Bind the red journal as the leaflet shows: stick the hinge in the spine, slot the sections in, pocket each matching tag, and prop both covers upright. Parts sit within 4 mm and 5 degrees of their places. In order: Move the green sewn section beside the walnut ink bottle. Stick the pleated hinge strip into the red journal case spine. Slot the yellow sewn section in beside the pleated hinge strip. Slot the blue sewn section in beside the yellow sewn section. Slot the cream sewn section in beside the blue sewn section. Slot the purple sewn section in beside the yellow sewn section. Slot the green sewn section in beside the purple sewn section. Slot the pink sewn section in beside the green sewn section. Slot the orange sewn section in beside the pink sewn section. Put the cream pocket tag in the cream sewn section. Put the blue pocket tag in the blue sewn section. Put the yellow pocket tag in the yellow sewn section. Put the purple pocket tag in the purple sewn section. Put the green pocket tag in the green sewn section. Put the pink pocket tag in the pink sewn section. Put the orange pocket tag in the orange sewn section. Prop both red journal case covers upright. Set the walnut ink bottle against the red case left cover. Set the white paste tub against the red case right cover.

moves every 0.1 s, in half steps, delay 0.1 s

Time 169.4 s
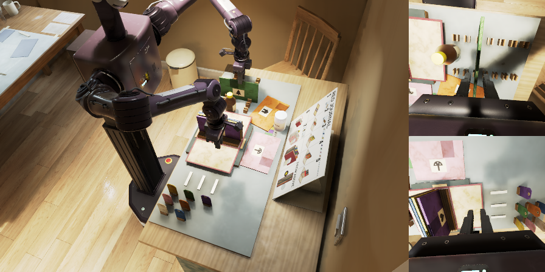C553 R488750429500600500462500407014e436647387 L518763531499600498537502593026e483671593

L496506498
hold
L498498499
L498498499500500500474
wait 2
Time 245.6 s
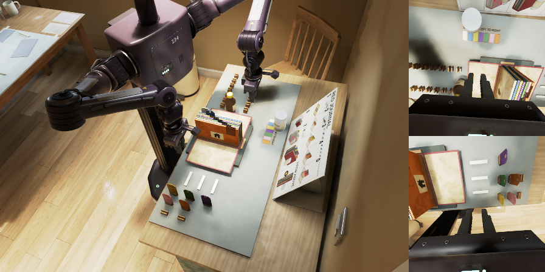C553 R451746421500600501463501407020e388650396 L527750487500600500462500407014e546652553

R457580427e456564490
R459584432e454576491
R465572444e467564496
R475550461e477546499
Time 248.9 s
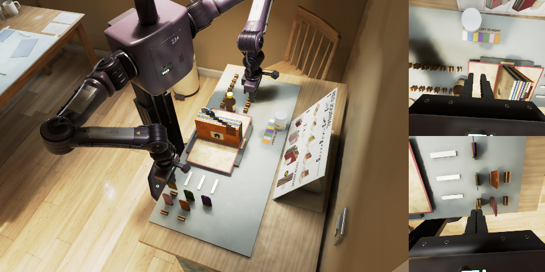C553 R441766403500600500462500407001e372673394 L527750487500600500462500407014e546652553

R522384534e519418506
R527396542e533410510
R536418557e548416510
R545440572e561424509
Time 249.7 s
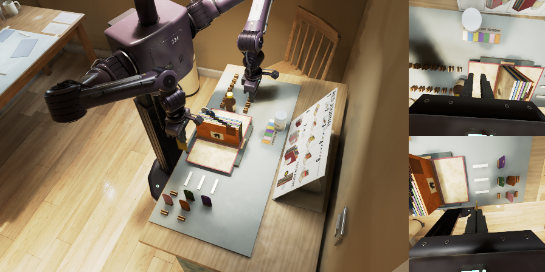C553 R458733428500600499462499408001e393644398 L527750487500600500462500407014e546652553

R572498610e626480531
R572500610e623486542
R569506608e618494551
R565514602e611504557
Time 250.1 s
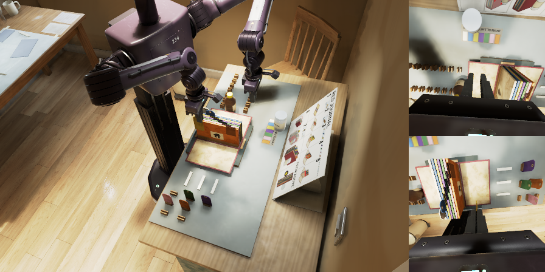C553 R472733448499600500462499407001e421638406 L527750487500600500462500407014e546652553

R554526582e590514550
R537532560
R518520529
R503506508
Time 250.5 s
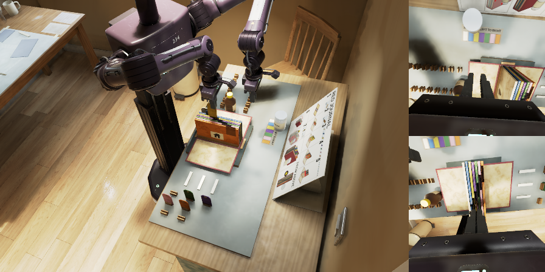C553 R486738470499600500462499407001e442640418 L527751488500600500462500407014e546652553

hold
R496498498501500498500
hold
R497500501
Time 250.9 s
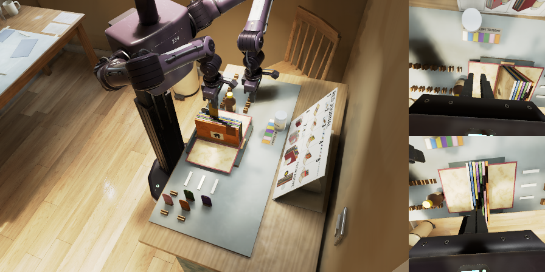C553 R487739471500600500462500408001e443641418 L527750487500600500462500407014e546652553

hold
R494502498
R493504497501498498500
R494510498
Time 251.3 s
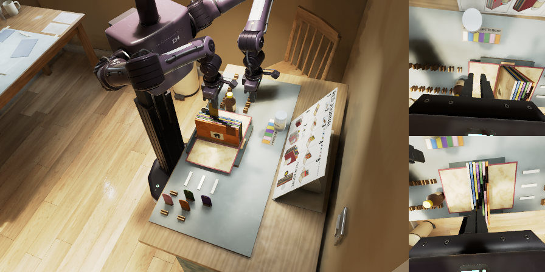C553 R487740471500600500462500408001e443641418 L527750487500600500462500407014e546652553

R496514498
R497514501
R497510501
hold
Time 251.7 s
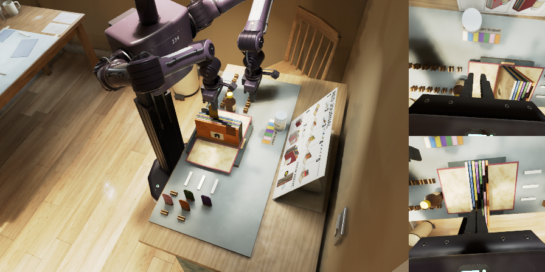C553 R486742471501600501463501407001e443643417 L527750487500600500462500407014e546652553

hold
hold
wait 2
R494500498
hold
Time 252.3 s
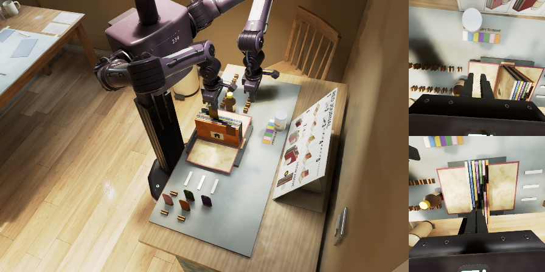C553 R486743471501600501463501407001e443643417 L527750487500600500462500407014e546652553

hold
hold
R497506501
R497516501
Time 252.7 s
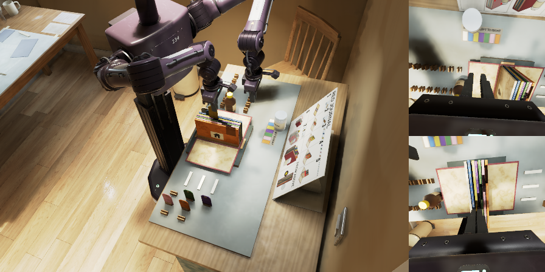C553 R486743470501600501463501407001e443643417 L527750487500600500462500407014e546652553

R497530501
R496540500
R496536498
R497526501500500500513
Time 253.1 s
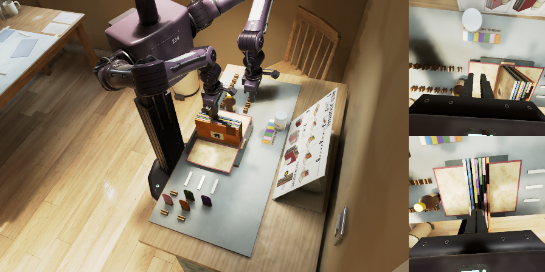C553 R486749470500600500463501407001e446647417 L527750487500600500462500407014e546652553

R497514501
hold
hold
hold
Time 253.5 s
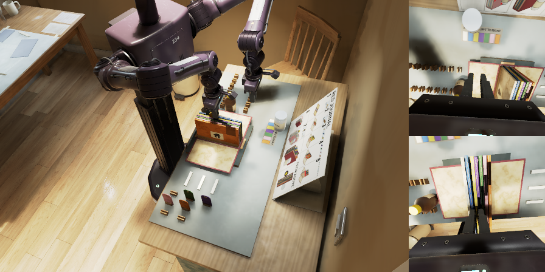C553 R486753471500600501463501407014e448649417 L527750487500600500462500407014e546652553

hold
R496496498
R496480498
R496462494500500500506
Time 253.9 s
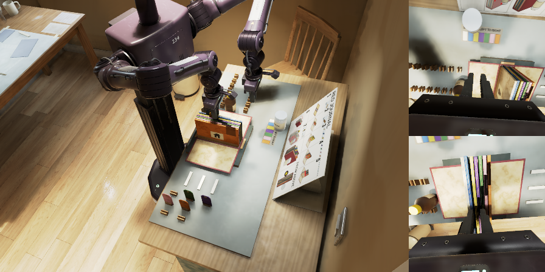C553 R486753470500600500463501407014e447649417 L527750487500600500462500407014e546652553

R491454466e460470483
R486456431e437470464
R483464403e424480454
R479472386e419486456
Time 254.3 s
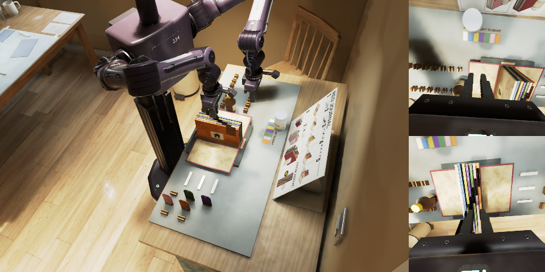C553 R485744463500600500463501407014e438643413 L527750488500600499462500407014e546652553

R479480382
R481488383
R481496383
R480504385
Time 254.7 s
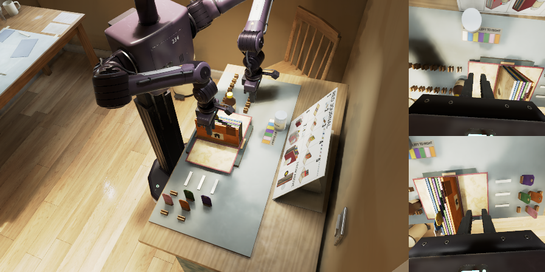C553 R481740436500600501463501407020e420641403 L527750487500600500462500407014e546652553

R480518389e461514483
R483534397e475524483
R484554406e484546476
R485570413e491564470
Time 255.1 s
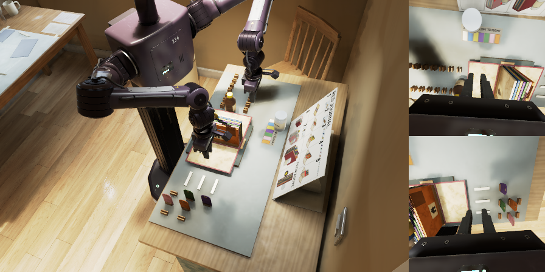C553 R478744412500600501463501407020e410645398 L527750487500600500462500407014e546652553

R486582417e497570472
R487584425e503574477
R489570441496502498500e506560485
R491548459
